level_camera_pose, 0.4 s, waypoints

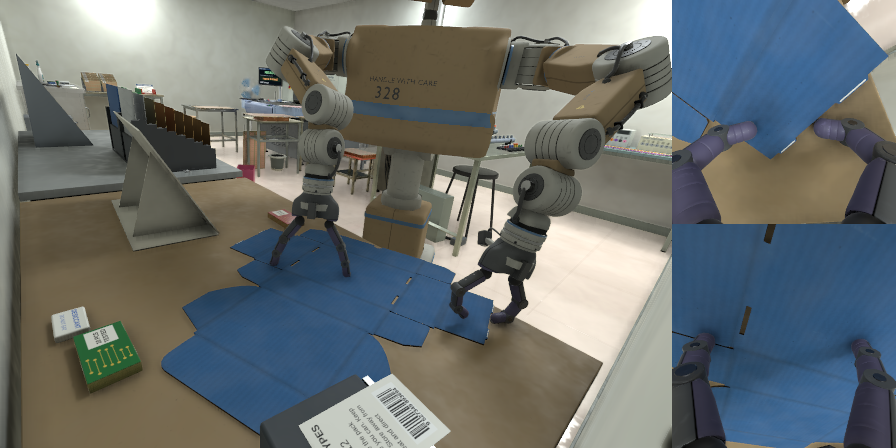R -26 337 598, -3 98 -18, 99 0 -16, 126, tips 0 -76 146, 0 75 147. L 267 346 464, -23 97 -5, 96 23 18, 49, tips 0 34 130, 0 -32 130. Base. Camera 352, 3 38 93, 100 -8 0
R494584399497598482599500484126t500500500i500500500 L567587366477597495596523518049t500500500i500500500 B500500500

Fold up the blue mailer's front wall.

R494587400497598483599500484119t500506502i500493502 L566585367476597496595524518035t500496502
